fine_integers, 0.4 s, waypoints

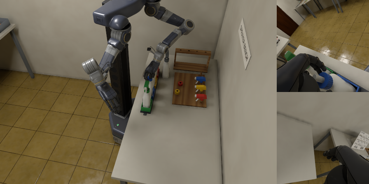R 262 -602 412, 0 0 -100, 97 -25 0, 96, tips 15 -12 123, 21 106 124, 4 106 125, -13 107 122, -28 104 102. L 229 -100 199, 0 0 -100, 24 97 0, 47, tips 15 -16 124, 24 -78 125, 6 -78 125, -10 -40 66, -21 -39 59. Base. Camera 821 -1241 1331, -37 60 -71, 87 50 -3
26200,-60168,41161,-24854,-19152,-20,9600,1497,-1205,12306,2110,10567,12423,397,10635,12532,-1252,10671,12162,-2814,10438,10222,22914,-10047,19895,3743,31172,-27,4656,1541,-1620,12424,2401,-7764,12517,647,-7788,12536,-962,-3993,6607,-2106,-3892,5928,0,0,0

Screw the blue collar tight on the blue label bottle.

26187,-60145,41189,-24856,-19155,-13,9600,1492,-1200,12307,2112,10562,12425,393,10631,12533,-1256,10666,12164,-2816,10434,10224,22991,-10097,19957,-3199,31168,-82,4624,1562,-1624,12422,2400,-7780,12519,645,-7793,12532,-964,-3999,6607,-2083,-3884,5931,-2,1,3
